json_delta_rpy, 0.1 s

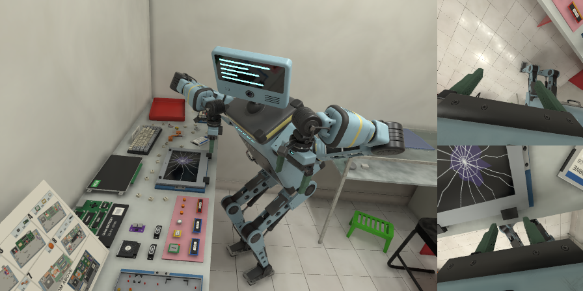R 310 -90 73, 0 0 -100, -46 -89 0, 54. L 280 431 229, 1 -3 -100, 1 -100 3, 110. Base. Camera 862 983 742, -42 -77 -48, -89 44 9

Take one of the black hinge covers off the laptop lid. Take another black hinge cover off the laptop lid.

{"left": {"position": {"x": 2.2, "y": 1.1, "z": -5.3}, "rotation": {"roll": -1.1, "pitch": -0.4, "yaw": 0.7}}}
